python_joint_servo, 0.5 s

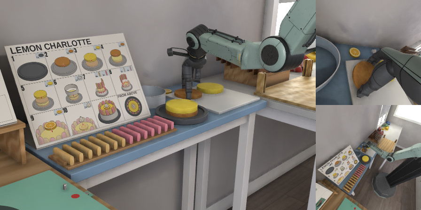R joints 53 24 72 -23 -67 41, 423 -560 30, 0 0 -100, -1 -100 0, 99, tips 20 -3 150, 31 115 151, 8 115 150, -14 48 74. Torso joints 723. Base. Camera 548 978 486, -1 -95 -32, -100 0 2
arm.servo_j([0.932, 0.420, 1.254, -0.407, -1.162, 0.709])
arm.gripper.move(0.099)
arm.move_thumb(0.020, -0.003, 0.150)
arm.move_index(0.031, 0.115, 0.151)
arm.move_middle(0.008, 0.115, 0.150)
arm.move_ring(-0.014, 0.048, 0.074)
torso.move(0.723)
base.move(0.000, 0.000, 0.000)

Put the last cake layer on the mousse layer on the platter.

arm.servo_j([0.882, 0.359, 1.457, -0.412, -1.311, 0.697])
arm.gripper.move(0.083)
arm.move_thumb(0.019, 0.003, 0.151)
arm.move_index(0.030, 0.114, 0.152)
arm.move_middle(0.008, 0.110, 0.150)
arm.move_ring(-0.014, 0.050, 0.068)
